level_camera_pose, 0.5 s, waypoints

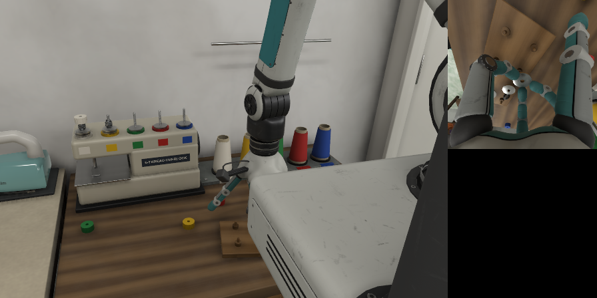R 89 469 657, 1 100 0, 37 0 93, 27, tips 0 -22 132, 101 -33 140, 13 17 132, -12 17 133, -101 -33 139. Base. Camera 524, 1 44 90, 100 -2 0
R522617414501600500537500593027t500500500i500500500m500500500r500500500l500500500 B500500500

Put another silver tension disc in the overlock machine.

R498599422500600500516500599012t500504497i494502503m497496497r502496497l501500501
